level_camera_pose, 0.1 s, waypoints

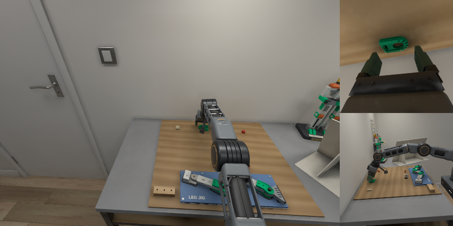R 209 577 731, 7 91 40, -99 1 15, 81. Base. Camera 622, 0 57 82, 100 0 0
R552644433507591540401501515081 B500500500

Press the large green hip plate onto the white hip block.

R552644433507591540401500515081
